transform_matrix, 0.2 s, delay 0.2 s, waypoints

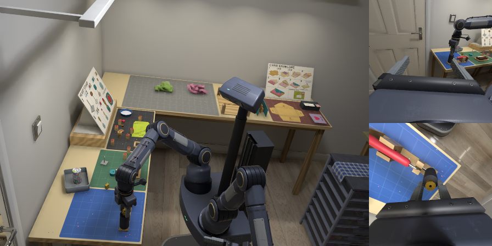R 500 110 112, 0 0 -100, -44 90 0, 37. L 254 475 257, 88 -48 -7, -48 -88 -4, 110. Base. Camera 637 1183 1285, -27 -81 -53, -96 24 12
right matrix: -0.899 -0.438 -0.001 0.500 -0.438 0.899 -0.002 0.110 0.002 -0.001 -1.000 0.112; gripper: 0.037
left matrix: 0.042 -0.478 0.877 0.254 -0.071 -0.877 -0.475 0.475 0.997 -0.042 -0.070 0.257; gripper: 0.110
base: 0.000 0.000 0.000

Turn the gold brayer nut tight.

right matrix: -0.228 -0.974 -0.001 0.501 -0.974 0.228 -0.003 0.110 0.003 0.000 -1.000 0.112
left matrix: 0.041 -0.478 0.877 0.254 -0.072 -0.877 -0.475 0.474 0.997 -0.044 -0.070 0.257
